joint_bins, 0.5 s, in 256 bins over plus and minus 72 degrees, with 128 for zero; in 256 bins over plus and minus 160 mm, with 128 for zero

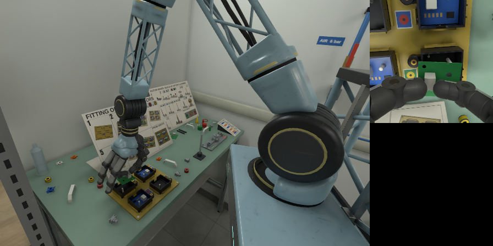R joints 27 37 5 129 11 14 -91, 529 -157 78, 5 9 -99, 53 84 10, 6, tips 0 -17 158, 30 95 176, 0 12 160, -30 94 176. Torso joints 633. Base. Camera 250 362 584, 12 -89 -43, -98 -17 8

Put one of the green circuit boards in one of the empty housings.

126 131 128 127 128 125 129 0 128 128 128 128 128 128 128 128 128 128 128 128 128 128 128 128
